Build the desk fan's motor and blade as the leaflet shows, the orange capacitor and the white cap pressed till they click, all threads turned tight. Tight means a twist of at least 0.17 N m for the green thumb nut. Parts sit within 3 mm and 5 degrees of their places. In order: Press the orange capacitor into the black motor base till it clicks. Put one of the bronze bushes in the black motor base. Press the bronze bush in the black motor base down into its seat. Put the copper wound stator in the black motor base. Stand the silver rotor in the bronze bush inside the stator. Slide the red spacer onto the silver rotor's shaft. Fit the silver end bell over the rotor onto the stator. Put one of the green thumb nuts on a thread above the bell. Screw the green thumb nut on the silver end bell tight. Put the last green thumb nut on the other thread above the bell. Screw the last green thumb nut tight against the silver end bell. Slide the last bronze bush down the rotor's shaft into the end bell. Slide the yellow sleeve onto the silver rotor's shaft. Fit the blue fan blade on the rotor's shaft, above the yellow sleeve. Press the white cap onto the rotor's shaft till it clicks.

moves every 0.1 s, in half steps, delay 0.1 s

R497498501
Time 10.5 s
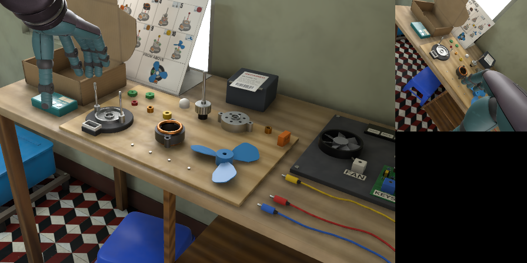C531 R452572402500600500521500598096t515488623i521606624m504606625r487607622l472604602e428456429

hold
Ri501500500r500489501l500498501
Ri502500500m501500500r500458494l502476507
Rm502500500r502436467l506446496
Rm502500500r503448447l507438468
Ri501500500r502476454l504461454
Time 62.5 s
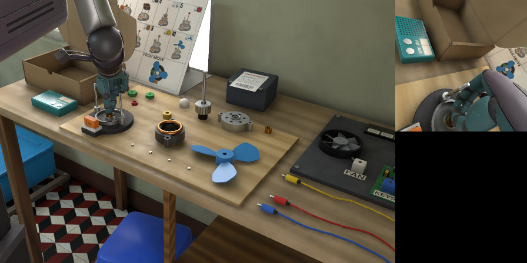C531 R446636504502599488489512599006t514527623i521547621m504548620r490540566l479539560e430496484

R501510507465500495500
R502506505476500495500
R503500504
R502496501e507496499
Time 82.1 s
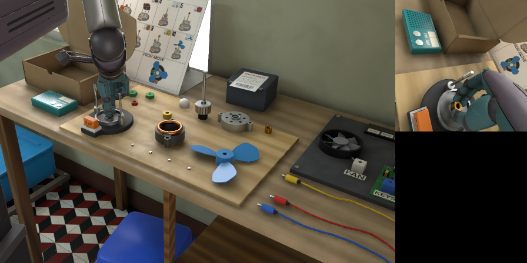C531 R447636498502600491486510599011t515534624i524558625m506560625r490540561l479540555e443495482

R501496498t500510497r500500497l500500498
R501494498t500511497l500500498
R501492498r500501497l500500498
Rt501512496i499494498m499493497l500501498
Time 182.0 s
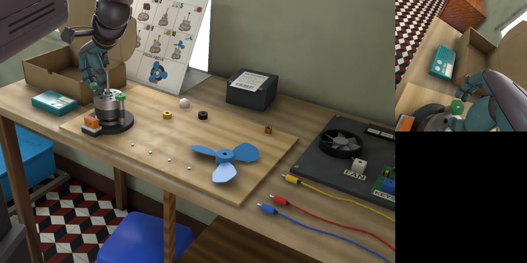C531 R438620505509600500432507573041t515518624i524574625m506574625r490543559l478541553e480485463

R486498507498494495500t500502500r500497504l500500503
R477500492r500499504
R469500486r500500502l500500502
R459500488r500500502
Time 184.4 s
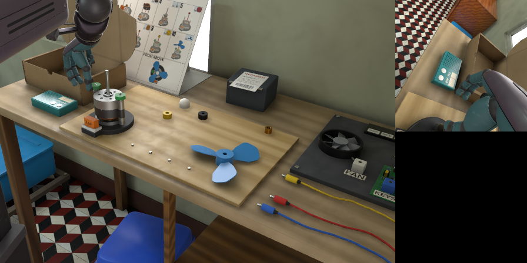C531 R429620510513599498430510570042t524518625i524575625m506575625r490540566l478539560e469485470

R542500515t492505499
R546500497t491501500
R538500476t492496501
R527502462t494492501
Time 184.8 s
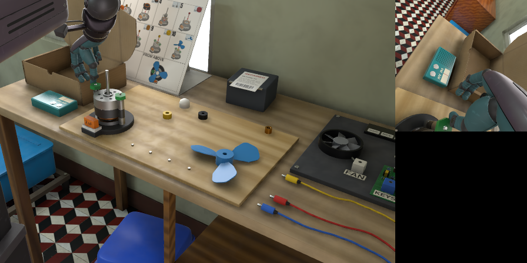C531 R436620512513599499430510570031t514529623i524575625m506575625r490540566l478539560e477487465

R508502455t497490502
R489502457t501490501
R471500467t504492501
R460500481t507495501
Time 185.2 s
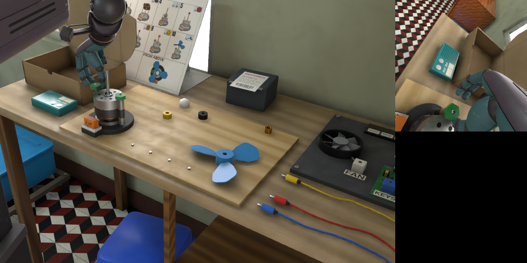C531 R436620506513599499429510570042t508518624i524575625m506575625r490540566l478539560e475484466

R458498500t508499501
R464500516t507503500
R475498530t505507500
R493500539t502509499
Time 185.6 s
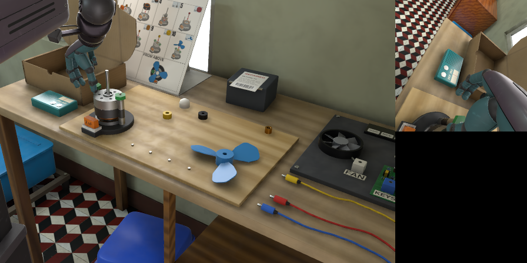C531 R430620507513599498430511570049t518511625i524575625m506575625r490540566l478539560e468484470

R511498538t499511499
R527498532t495510499
R541498517t492506500
R545500499t491501500
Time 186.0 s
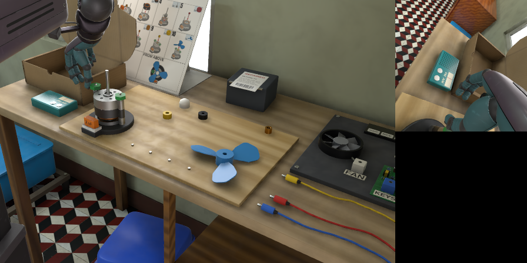C531 R431620512513599499430510570035t521525624i524575625m506575625r490540566l478539560e473486468

R539500478t492496500
R528502464t495492501
R510502456t498490501
R490502456t501490502
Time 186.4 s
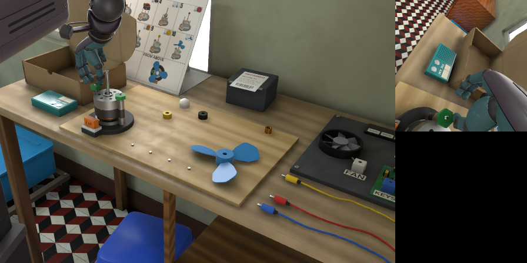C531 R437620510513599499429510570034t510526623i524575625m506575625r490540566l478539560e478486465

R473500463t504491501
R461500480t506495501
R459498498t507499500
R461500517t507503500
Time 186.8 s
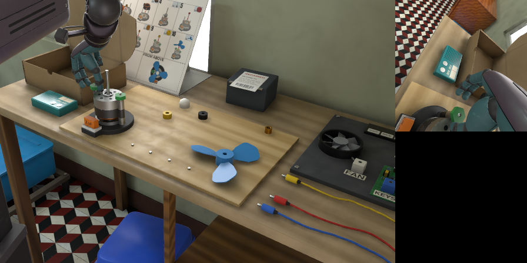C531 R433621504513599499429510570048t511512624i524575625m506575625r490540566l478539560e471484469

R475498530t506506500
R490500540t503509500
R509498537t500511500
R527498532t495510499
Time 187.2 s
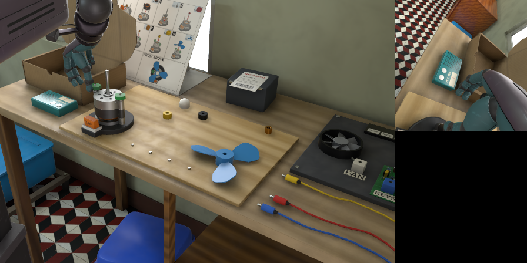C531 R429621509513599498430511570045t523514625i524575625m506575625r490540566l478539560e469485470

R540498519t492507499
R545500499t491501500
R539500478t492497500
R529500463t494493501
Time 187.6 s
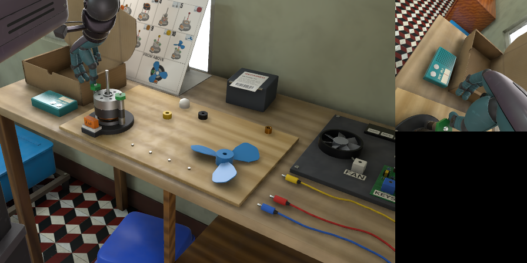C531 R435620512513599499430510570031t514529623i524575625m506575625r490540566l478539560e477487466

R511500457t497490501
R492500456t501489502
R475500464t504490501
R461500480t507494501
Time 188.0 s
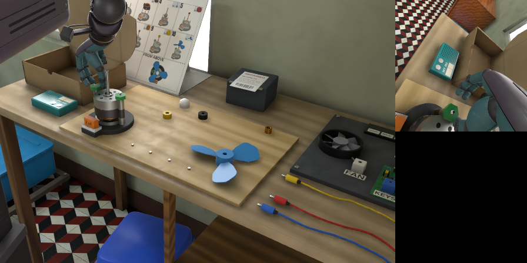C531 R436621506513599499429510570043t508517624i524575625m506575625r490540566l478539560e475485466

R457500498t508499501
R460500515t508503501
R467498520t506507500
R473496516t504511500
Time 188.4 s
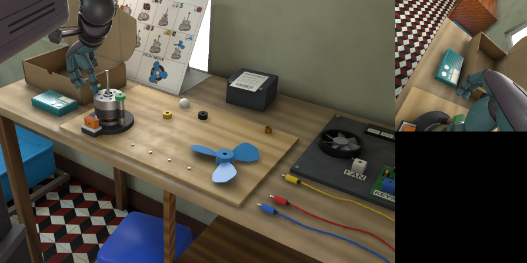C531 R430621506513599499429511570052t516508625i524575625m506575625r490540566l478539560e468484470

R482496500t501514499
R501498478t499509499
R521498465t497502499
R537498469t497499500
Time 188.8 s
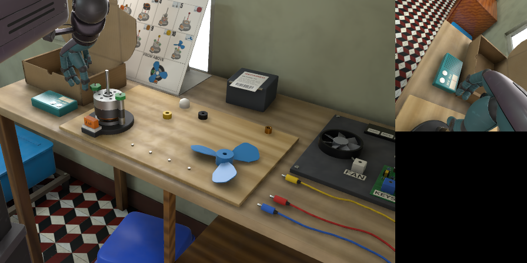C531 R428620505513599499429510570039t518521624i524575625m506575625r490540566l478539560e467483471

R546498482501496498500
R548498496500490496500
R542498504501486494500
R527498504502484492500
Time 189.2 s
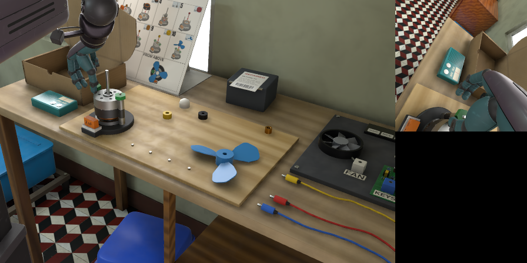C531 R436620503515599500427512567040t515520624i524575625m506575625r490540566l478539560e475484466

R511498501501486494500
R503498499500490496500
hold
hold
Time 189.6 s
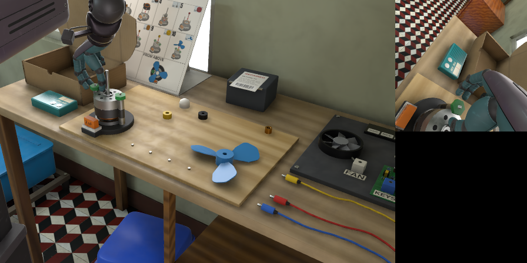C531 R438620504518598501423514562040t515520624i524575625m506575625r490540566l478539560e477484464

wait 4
R499500497
hold
hold
Rt500505500i500495500m500495500
R500498496
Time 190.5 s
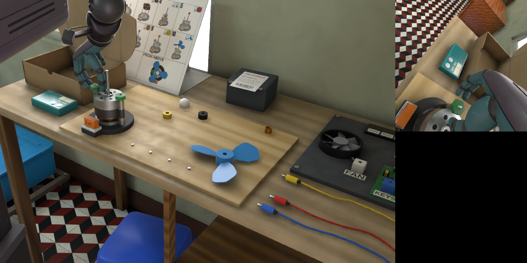C531 R438620504518598501423514562039t515520624i524574625m506574625r490540566l478539560e477484465

Ri500495500m500495500
Rt500504500i500495500m500495500
Rt500504500i500495500m500495500
R498500499500502500500t500504500i500495500m500495500
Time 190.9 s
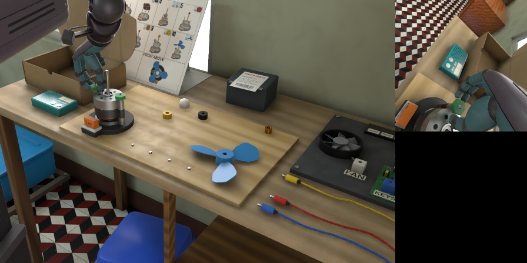C531 R438620503518598501423514562026t515526624i524567625m506567626r490540566l478539560e477484465

R496500498500514500500t500504500i500495500m500494500
R497500496500530500500t500499500i500495500m500500499
R499500497500542500500t500502500i500499500m500498499
R501502498500548500500t502515496i499495498m500493497r500500498l501501499
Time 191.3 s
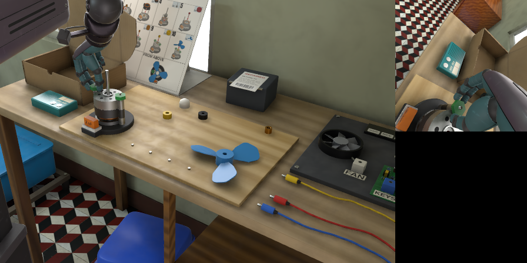C531 R438620503518598498434514574024t514526625i524563626m506566625r490540566l478539560e468481469

R501500498500548500500t504529490i498490496m499486495r500500497l501500497
R500500500501548498500t506537484i498485494m499482492
R500500500501548498500t506535485i498486495r500500497l501500497
R501500503501548498500t506531488i498488496m499483493r500500497l501501497
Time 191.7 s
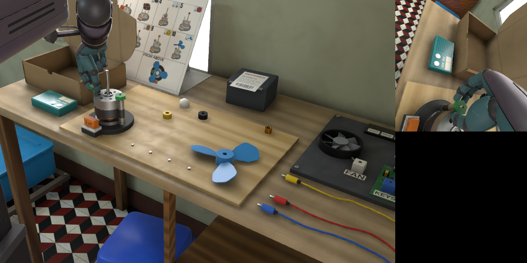C531 R437621503516598493457514589017t515531624i524560624m506565625r490540563l479539556e455479475

R504498502501548498500t503526490i498491497m499485494
R504498502500548500500t504529488i498490496m499483493r500500497l500500498
R504498502500548500500t505533485i497488495m500482492l500500498
R504498502500550500500r500501497l500500498
